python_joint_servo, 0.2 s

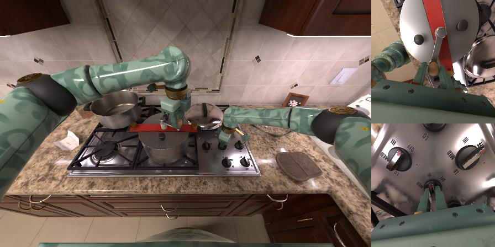R joints 84 29 -113 73 110 -72 7, 513 -201 35, 0 1 -100, -86 51 0, 13. L joints 94 15 -85 89 130 -116 -8, 454 30 263, 1 0 -100, 86 -51 1, 31. Torso joints 465. Base. Head 0 45. Camera 111 1 595, 71 0 -71, 0 -100 0
right.servo_j([1.458, 0.499, -1.972, 1.283, 1.925, -1.262, 0.125])
right.gripper.move(0.013)
left.servo_j([1.638, 0.269, -1.491, 1.555, 2.265, -2.033, -0.137])
left.gripper.move(0.031)
torso.move(0.465)
base.move(0.000, 0.000, 0.000)
head.move(0.001, 0.785)

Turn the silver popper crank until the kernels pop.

right.servo_j([1.458, 0.500, -1.972, 1.276, 1.928, -1.266, 0.122])
right.gripper.move(0.000)
left.servo_j([1.576, 0.366, -1.418, 1.721, 2.289, -2.121, -0.485])
